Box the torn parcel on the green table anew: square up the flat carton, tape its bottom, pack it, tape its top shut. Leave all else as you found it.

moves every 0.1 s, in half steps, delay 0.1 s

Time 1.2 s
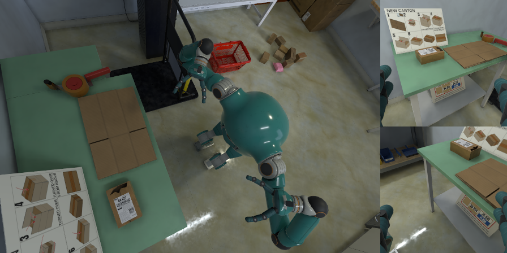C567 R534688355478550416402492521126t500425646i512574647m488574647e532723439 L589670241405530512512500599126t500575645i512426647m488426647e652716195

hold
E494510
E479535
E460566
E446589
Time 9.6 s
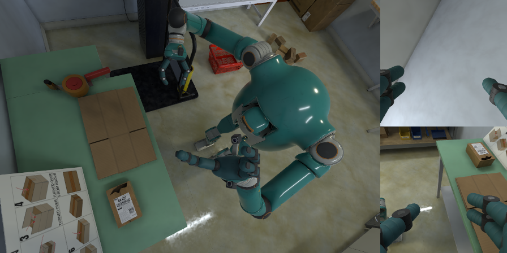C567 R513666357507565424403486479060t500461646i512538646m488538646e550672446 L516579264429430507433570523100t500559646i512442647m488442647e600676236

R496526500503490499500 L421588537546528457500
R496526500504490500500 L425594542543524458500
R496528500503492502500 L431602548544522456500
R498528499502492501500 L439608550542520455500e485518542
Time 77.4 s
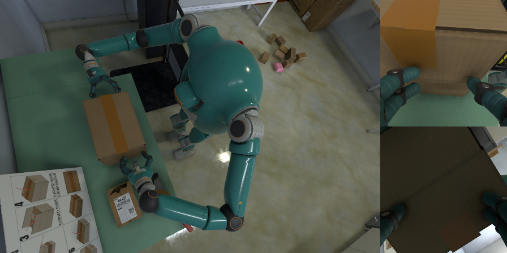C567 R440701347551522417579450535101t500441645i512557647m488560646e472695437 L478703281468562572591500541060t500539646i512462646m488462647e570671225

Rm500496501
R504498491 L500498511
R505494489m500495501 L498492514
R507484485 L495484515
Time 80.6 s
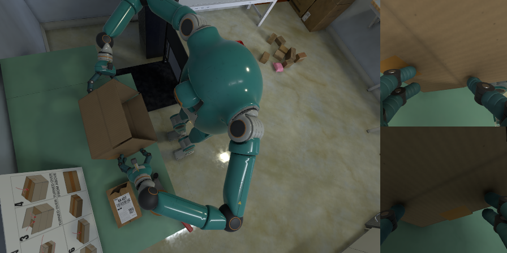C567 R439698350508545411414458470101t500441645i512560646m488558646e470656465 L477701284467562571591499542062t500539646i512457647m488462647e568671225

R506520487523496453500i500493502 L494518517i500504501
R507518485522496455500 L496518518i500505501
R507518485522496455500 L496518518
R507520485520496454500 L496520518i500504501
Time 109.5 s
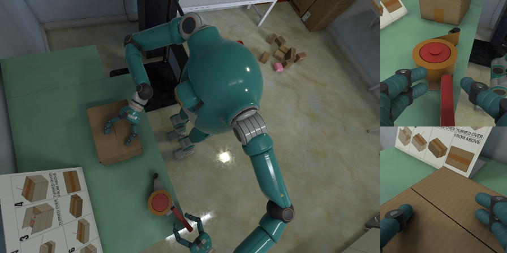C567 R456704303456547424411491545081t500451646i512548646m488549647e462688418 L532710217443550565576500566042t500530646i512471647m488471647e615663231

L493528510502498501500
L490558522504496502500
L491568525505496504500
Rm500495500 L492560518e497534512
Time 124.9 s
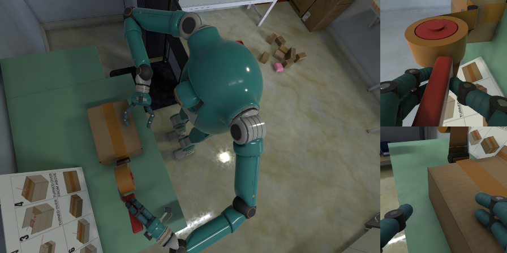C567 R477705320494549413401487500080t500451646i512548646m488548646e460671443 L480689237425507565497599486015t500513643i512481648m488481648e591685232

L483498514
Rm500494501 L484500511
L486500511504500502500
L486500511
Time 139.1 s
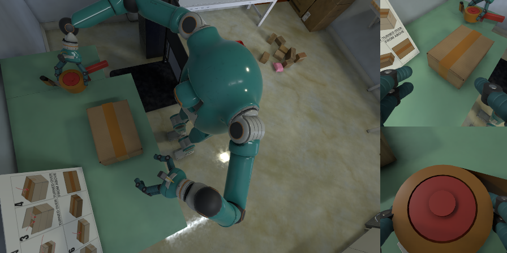C567 R393715374492577436401500512099t500440646i512556647m488557647e459656451 L494660264434564539551500586079t500549646i512452647m488453647e577681229

R498546499500502500500
R500552500
R497534501
R500516500
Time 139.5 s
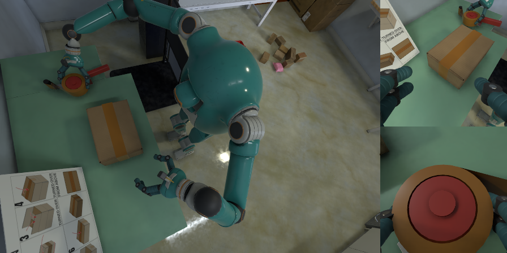C567 R392725374492577436401500513099t500440646i512556647m488557647e460662449 L494660264434564539551500586079t500549646i512452647m488453647e576681229

hold
hold
hold
hold
hold
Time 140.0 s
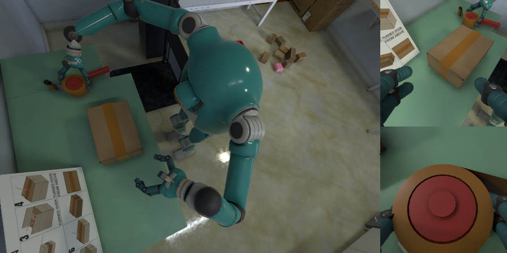C567 R393725374491576436401499513099t500440646i512556647m488557647e460662449 L494660264434564539551500586079t500549646i512452647m488453647e577681229

R502500501
R503502503
hold
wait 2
Rt500516501i500486501m500486501
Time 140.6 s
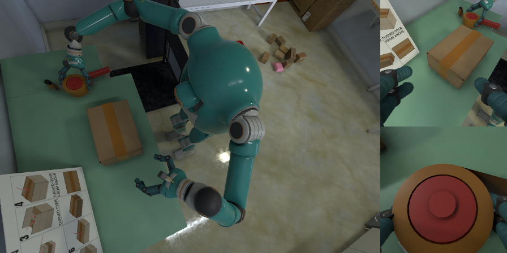C567 R393725375491576436401499513100t500440646i512557646m488558647e460662449 L494660264434564539551500586079t500549646i512452647m488453647e577682229

Rt500501500i500500501m500500501
Rt500499500i500501500m500501500
Rt500497500i500502500m500502500
Rt500496500i500503500m500503500
Rt500493500i500508500m500507500
Rt500488499i500514500m500511500
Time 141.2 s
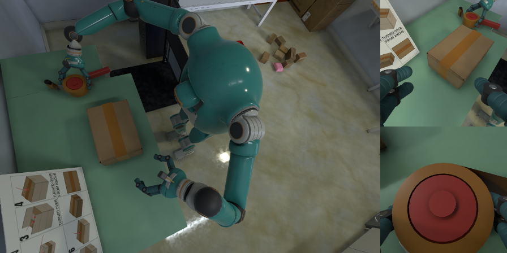C567 R393726375492577436401500513108t500436646i512561646m488561647e460662449 L494660264434564539551500586079t500549646i512452647m488453647e577682229

Ri500512500m500511500
hold
hold
hold
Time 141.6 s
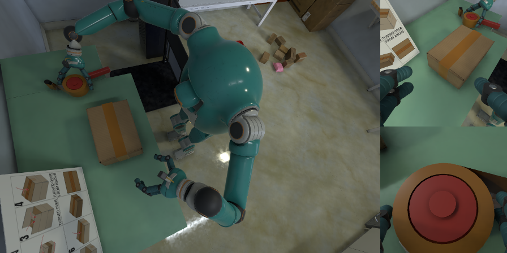C567 R393726375492577436401500513126t500425645i512574646m488574647e460662449 L494660264434564539551500586079t500549646i512452647m488453647e577681229

hold
hold
hold
R500498500
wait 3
R500492500
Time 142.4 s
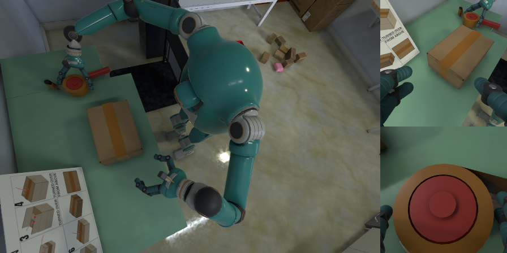C567 R393725375492577436401500513126t500425645i512574646m488574647e460662449 L494660264434564539551500586079t500549646i512452647m488453647e577681229

R500482500
R500460500
R500436500e499460513
R507418499e502450521
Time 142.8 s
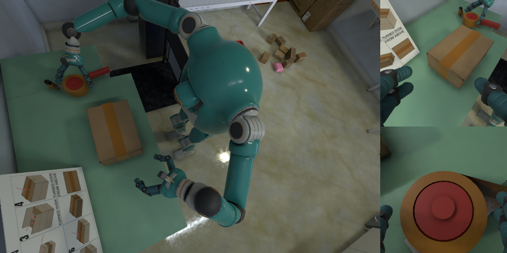C567 R393717375492577436401500513126t500425645i512574646m488574647e460657451 L494660264434564539551500586079t500549646i512452647m488453647e577681229

R520412500497500501500e510448531
R539418502496502500500
R555420500496502500500
R570430501494502499500
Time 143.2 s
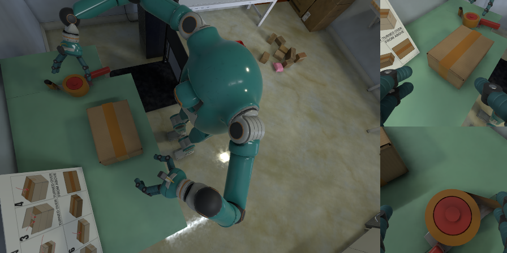C567 R399701375490576435401500514126t500425645i512574646m488574647e462649457 L494660264434564539551500586079t500549646i512452647m488453647e576681229

R574432500491502500500
R577432499491502500500
R579432500493502501500
R579432500493502501500
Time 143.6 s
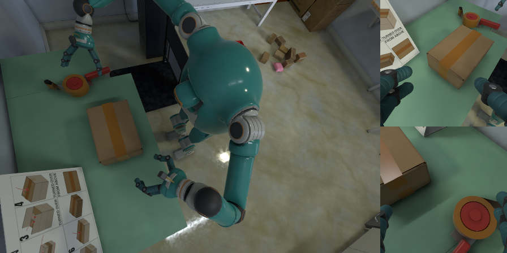C567 R417684375488572431401499516126t500425645i512574646m488574647e474634470 L494660264434564539551500586079t500549646i512452647m488453647e576682229

R578434502491502500500
R577432499491502500500
R577432499492502499500
R579432500492502499500
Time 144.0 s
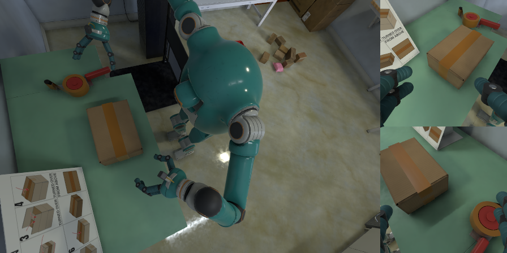C567 R432672375486568428402499519126t500425645i512574646m488574647e483623475 L494660264434564539551500586079t500549646i512452647m488453647e576682229

R579434500493502501500
R559448500495502502500
R529474500
hold
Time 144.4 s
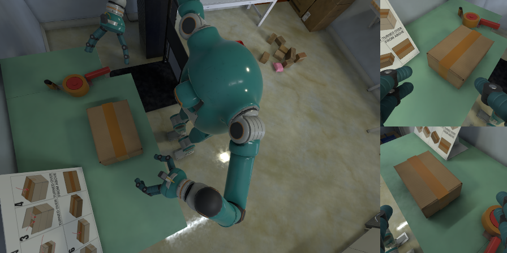C567 R446659375483565426402499521126t500425645i512574646m488574647e499607477 L494660264434564539551500586079t500549646i512452647m488453647e577681229

L498500499
hold
hold
hold
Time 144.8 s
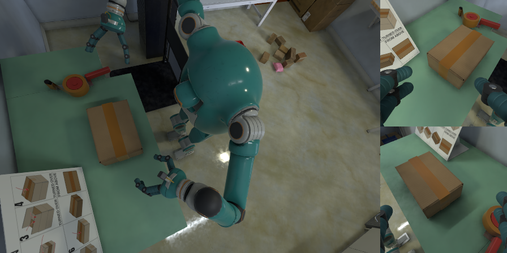C567 R446659374484565425402500521126t500425645i512574646m488574647e499607477 L494660264434564539551500586079t500549646i512452647m488453647e577681229

hold
hold
hold
hold
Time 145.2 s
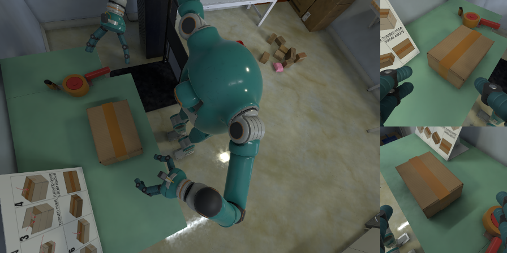C567 R446660374484565425402500520126t500425645i512574646m488574647e499608477 L494660264434564539551500586079t500549646i512452647m488453647e577681229

hold
hold
hold
hold
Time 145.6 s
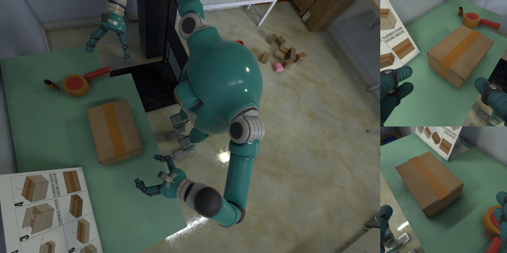C567 R446659374484565425402500520126t500425645i512574646m488574647e499608477 L494660264434564539551500586079t500549646i512452647m488453647e577681229

done
